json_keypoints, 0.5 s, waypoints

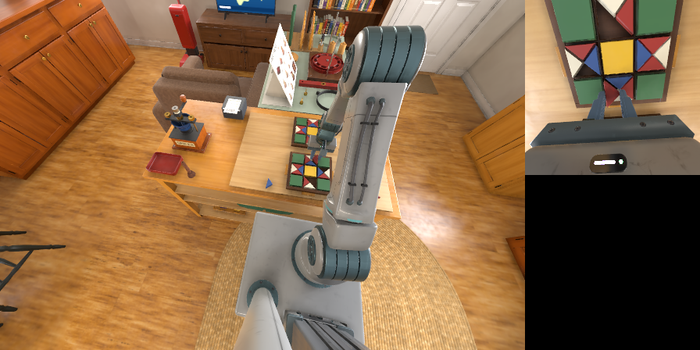R 506 3 68, -1 0 -100, -2 100 0, 26. Base. Camera -12 162 757, 47 9 -88, 19 -98 0
{"arm": {"points": [506.8, 2.7, 187.9, 506.0, -20.1, 67.9, 505.3, 25.5, 67.9]}, "base": [0.0, 0.0, 0.000]}

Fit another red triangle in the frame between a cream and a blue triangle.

{"arm": {"points": [506.5, 2.6, 176.5, 506.6, -17.0, 56.5, 506.1, 22.6, 56.6]}}
